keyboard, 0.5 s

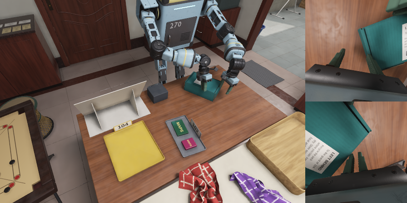R 349 820 889, 13 95 -29, 37 -31 -87, 13. L 490 822 885, -11 99 -2, -39 -2 92, 65. Base. Camera 916, -1 73 69, 100 2 0

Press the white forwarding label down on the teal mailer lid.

R> a14 r21 w18 e17 L> a5 r24 w9 i1 e16 z27
